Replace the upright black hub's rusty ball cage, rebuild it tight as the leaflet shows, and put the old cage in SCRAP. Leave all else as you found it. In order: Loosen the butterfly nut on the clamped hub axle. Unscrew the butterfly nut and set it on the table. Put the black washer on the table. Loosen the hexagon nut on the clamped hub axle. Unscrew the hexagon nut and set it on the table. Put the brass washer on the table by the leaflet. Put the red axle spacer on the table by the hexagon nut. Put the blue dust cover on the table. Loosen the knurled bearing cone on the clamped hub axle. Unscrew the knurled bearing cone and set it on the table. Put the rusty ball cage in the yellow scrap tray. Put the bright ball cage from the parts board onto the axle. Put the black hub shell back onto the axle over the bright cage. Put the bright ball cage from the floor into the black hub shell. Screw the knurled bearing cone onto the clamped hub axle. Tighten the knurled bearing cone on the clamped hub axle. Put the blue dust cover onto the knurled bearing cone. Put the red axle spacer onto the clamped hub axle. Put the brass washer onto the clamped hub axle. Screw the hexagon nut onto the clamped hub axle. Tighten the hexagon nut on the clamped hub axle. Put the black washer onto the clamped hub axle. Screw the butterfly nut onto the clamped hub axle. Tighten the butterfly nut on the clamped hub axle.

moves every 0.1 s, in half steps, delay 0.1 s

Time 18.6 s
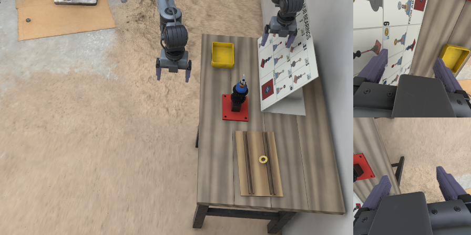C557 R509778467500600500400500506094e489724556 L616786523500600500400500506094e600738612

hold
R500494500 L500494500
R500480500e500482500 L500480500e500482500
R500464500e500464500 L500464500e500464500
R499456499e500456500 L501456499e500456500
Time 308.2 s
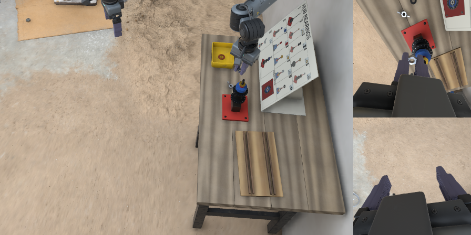C557 R450767522500600500542500409094e479702595 L575782482500600500584500445016e617728552

L514498459500426500500e485500475
L511498468500446500500e488500481
L506498480500466500500e492498486
L503500492499484499500
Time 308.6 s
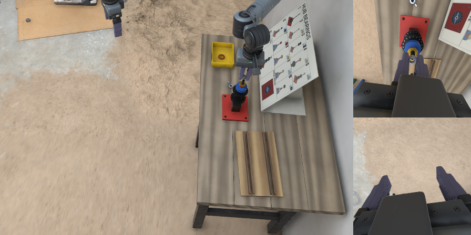C557 R450767522500600500542500409094e479702595 L577782474500600500600500491016e613728546

hold
L500500500500500500500
hold
hold
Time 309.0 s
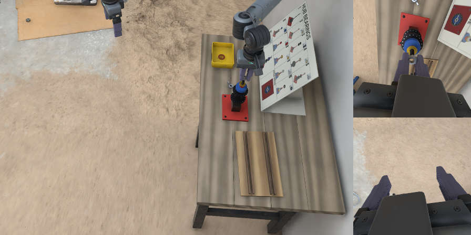C557 R450767522500600500542500409094e479702595 L578782473500600500600500495016e613727545

hold
L500506500
L501514501
L499516501
L500518500
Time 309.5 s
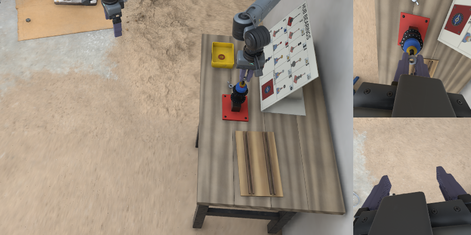C557 R450767522500600500542500409094e479702595 L578783473500600500600500495016e611728546

L501520499
L500524500
L499520501
L499514501
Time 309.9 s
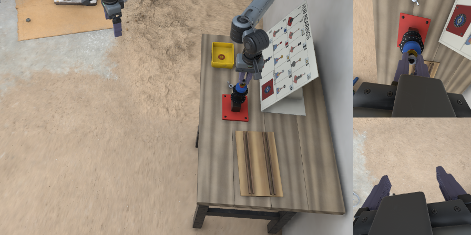C557 R450767522500600500542500409094e479702595 L578787473500600500600500495016e605728549

hold
L500502500
hold
hold
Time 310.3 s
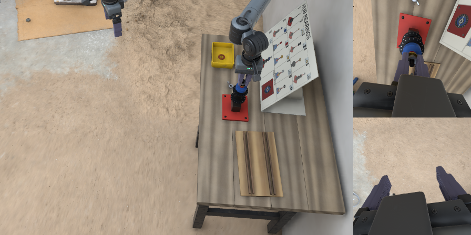C557 R450767522500600500542500409094e479702595 L578789473500600500600500495016e603728550

L500500500500544500500
L500500500500590500500
L500500500500606500500
L500500500500608500500
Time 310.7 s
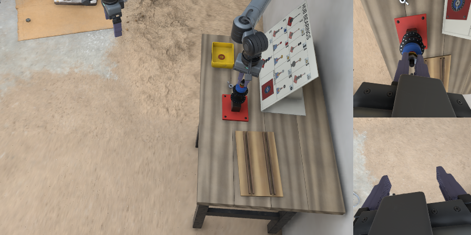C557 R450767522500600500542500409094e479702595 L578789473500600500589500454016e604729552

L500500500500608500500
L500500500500606500500
L500500500500606500500
L500500500500608500500
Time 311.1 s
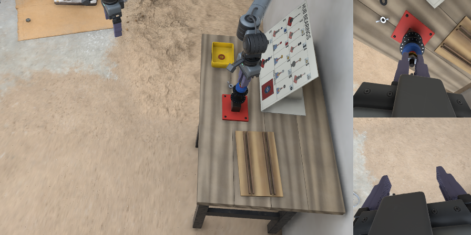C557 R450767522500600500542500409094e479702595 L577789474500600500527500404016e605729556

L500500500500608500500
L501500499500606500500
L501500499500606500500
L501500499500608500500
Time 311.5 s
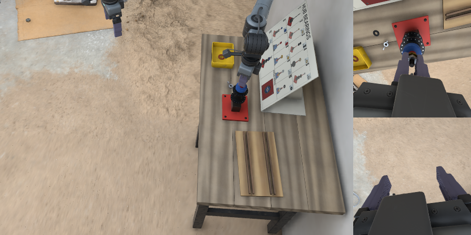C557 R450767522500600500542500409094e479702595 L578789474500600500449500414016e606729559

L500500500500606500500
L500500500500606500500
L501500499500606500500
L501500499500606500500
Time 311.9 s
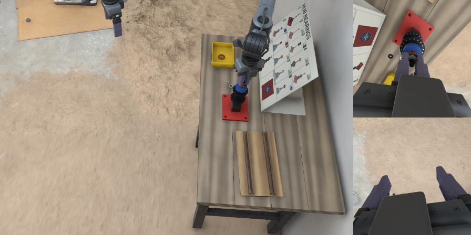C557 R450767522500600500542500409094e479702595 L578789474500600500402500478016e605729560

L500500500500608500500
L499500499500608500500
L499500499500606500500
L500500500500606500500
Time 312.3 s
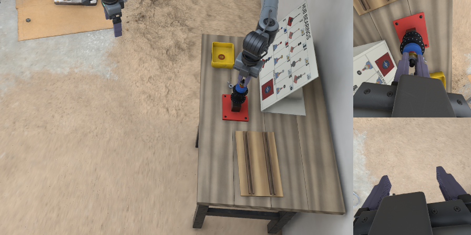C557 R450767522500600500542500409094e479702595 L578789474500600500417500556016e604729559

L500500500500608500500e488500476
L500500500500608500500
L500500500500606500500
L500500500500606500500
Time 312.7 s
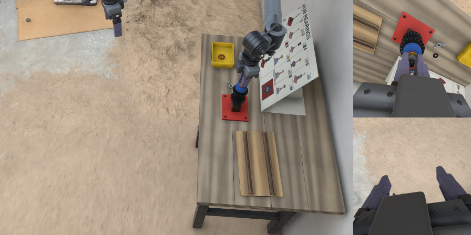C557 R450767521500600500542500409094e479702595 L578789474500600500485500599016e602729554

L500498500500606500500
L500498500500606500500e496498487
L500498500500608500500e499498496
L500498500500608500500e499500501
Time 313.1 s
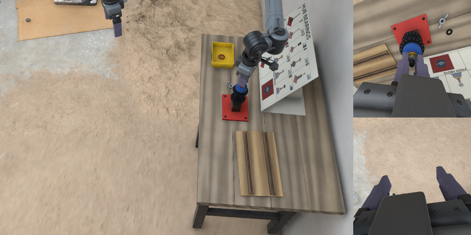C557 R450767522500600500542500409094e479702595 L578789474500600500561500579016e601728550

L500498500500606500500e497500503
L500498500500606500500e497500503
L500498500500608500500e497500500
L500498500500608500500e497500500
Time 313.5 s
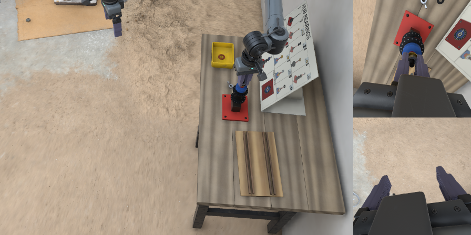C557 R450767522500600500542500409094e479702595 L578789473500600500599500510016e601728550

L500498500500608500500e497500503
L500498500500608500500
L500498500500608500500e495498491
L500498500500600500500e496498496
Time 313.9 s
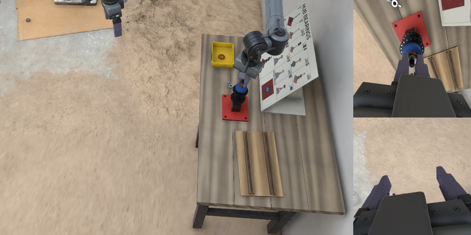C557 R450767521500600500542500409094e479702595 L578790474500600500568500427016e601728549

L500498500500562500500
hold
hold
L500498500500500500512
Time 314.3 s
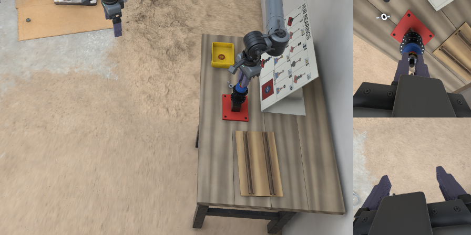C557 R450767522500600500542500409094e479702595 L578790474500600500546500411016e601728548

hold
hold
hold
hold
hold
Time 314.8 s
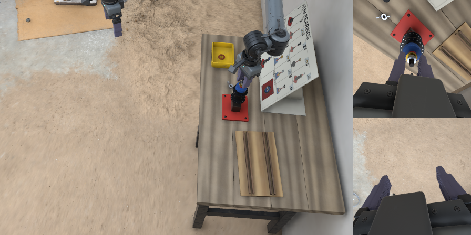C557 R450767522500600500542500409094e479702595 L578789474500600500546500411028e601728548

L500500500500492500500
L500500500500454500500
L500500500500414500500
L501500501500396500500
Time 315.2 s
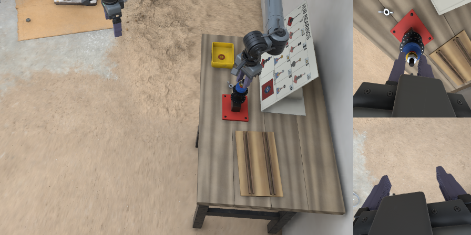C557 R450767522500600500542500409094e479702595 L577789473500600500566500425028e601728549

L501500501500394500500
L500500500500394500500
L500500500500394500500
L500500500500394500500
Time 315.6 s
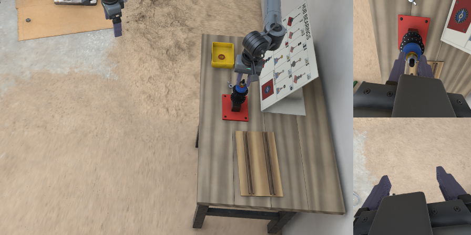C557 R450767522500600500542500409094e479702595 L578789473500600501600500495028e601729554

L500500500499394499500
L500500500499392499500
L500500500500394500500
L500500500500394500500
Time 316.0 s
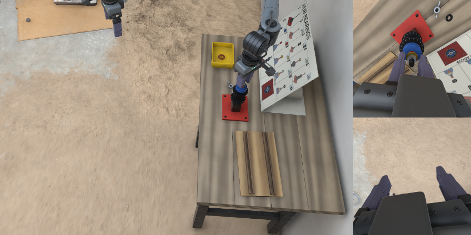C557 R450767522500600500542500409094e479702595 L578789474500600500572500570028e603729558

L500500500500392500500
L500500500500392500500
L500500500501394499500
L500500500501394499500
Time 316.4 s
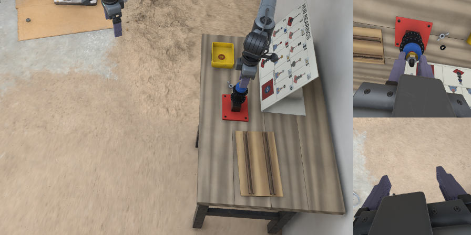C557 R450767522500600500542500409094e479702595 L578789474499600500498500600028e604729560

L500500500499394499500
L500500500499394499500
L501500499500394500500
L499500499500392500500
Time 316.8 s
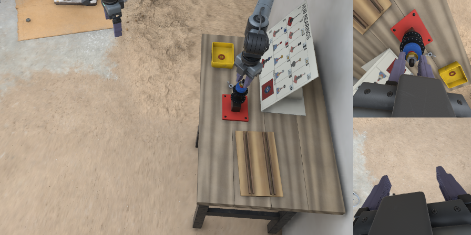C557 R450767522500600500542500409094e479702595 L578789474500600500427500568028e606729559

L500500500501392499500
L501500501501394499500e499500479
L500500500500394500500
L499500499500394500500
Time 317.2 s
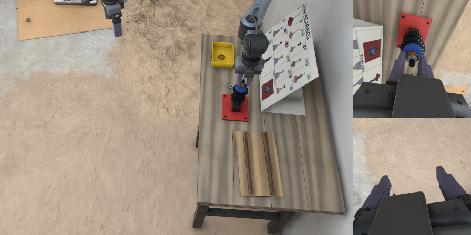C557 R450767522500600500542500409094e479702595 L578789474500600500400500493028e605729556

L500500500500394500500
L500498500499394499500
L500500500501394499500
L501500499501392499500
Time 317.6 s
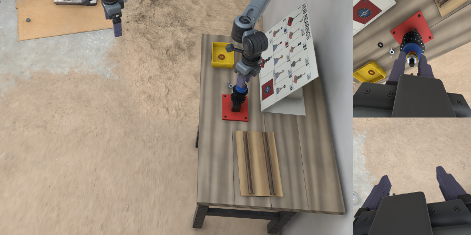C557 R450767522500600500542500409094e479702595 L577789474500600500436500423028e604729552

L500500500500392500500e495498486
L500500500500394500500e500500500
L501500501500394500500e503500503
L500500500500394500500e501500501
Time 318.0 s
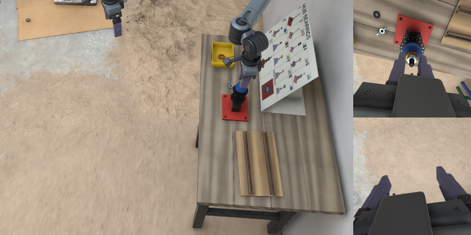C557 R450767522500600500542500409094e479702595 L578789474500600500512500401028e603728549

L500500500500392500500e501500501
L500500500500392500500e500498500
L500500500500392500500e500498500
L500500500500392500500e500500500
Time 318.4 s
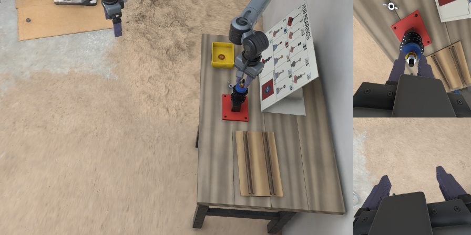C557 R450767522500600500542500409094e479702595 L578789473500600500581500441028e603728549

L500500500500400500500e500498497
L500500500500438500500
hold
hold
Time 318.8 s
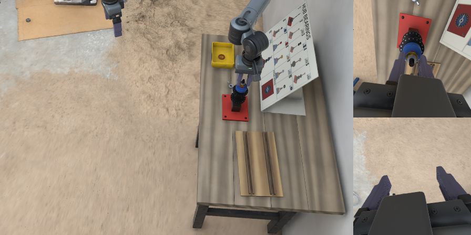C557 R450767522500600500542500409094e479702595 L578789473500600500600500495028e603728549

L500500500501500499472
hold
L500500500500500500500
L500500500
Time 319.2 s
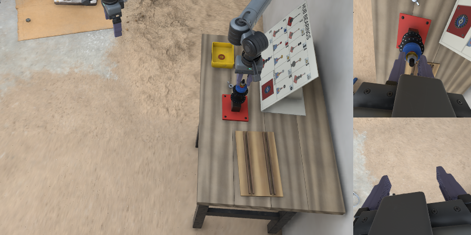C557 R450767522500600500542500409094e479702595 L578789473500600501600500495025e603728548

hold
hold
L500500500500508500500
L500500500500546500500
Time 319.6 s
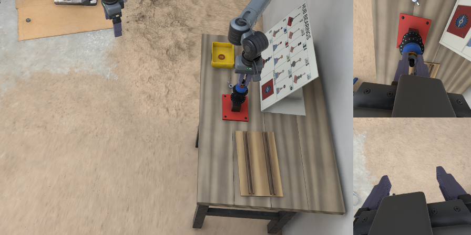C557 R450767522500600500542500409094e479702595 L578789473500600500600500495016e603728548

L500500500500586500500
L500500500500604500500
L500500500500608500500
L500500500500606500500
